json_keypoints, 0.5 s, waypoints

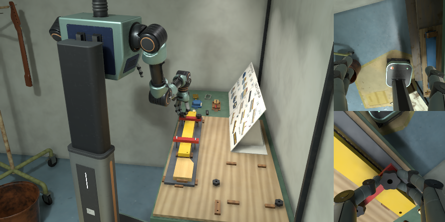R 504 -215 114, 0 0 -100, 46 89 0, 25, tips 0 -22 145, 12 21 147, -12 20 146. L 594 181 288, 0 0 -100, 0 -100 0, 126, tips 0 75 145, 12 -74 147, -12 -74 147. Base. Camera -1102 -833 936, 83 37 -42, 41 -91 0
{"right": {"points": [504.7, -214.6, 234.3, 493.9, -235.1, 114.4, 514.9, -194.8, 114.2], "thumb": [0.0, -22.0, 145.4], "index": [11.5, 21.5, 146.7], "middle": [-11.5, 19.6, 146.3]}, "left": {"points": [593.8, 180.6, 408.2, 593.7, 107.7, 288.1, 594.0, 253.8, 288.3], "thumb": [0.0, 75.1, 145.5], "index": [11.5, -74.1, 146.5], "middle": [-11.5, -74.1, 146.5]}, "base": [0.0, 0.0, 0.000]}

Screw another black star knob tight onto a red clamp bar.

{"right": {"points": [504.1, -212.5, 234.9, 488.8, -212.0, 114.9, 519.5, -213.7, 114.9], "thumb": [0.0, 0.0, 136.4], "index": [11.5, 4.2, 140.7], "middle": [-11.5, 5.0, 141.3]}, "left": {"points": [593.9, 181.2, 408.0, 593.7, 108.3, 287.9, 593.9, 254.4, 288.2]}}
